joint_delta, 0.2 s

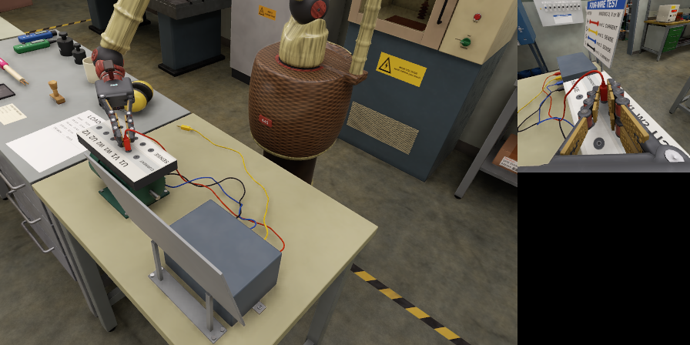R joints 25 49 14 85 81 74 32, 726 -31 207, 41 86 -31, 90 -43 0, 13. Torso joints 336. Camera 1095 699 757, -60 -47 -65, -67 74 7

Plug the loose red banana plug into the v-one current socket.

R496505502498494483502487
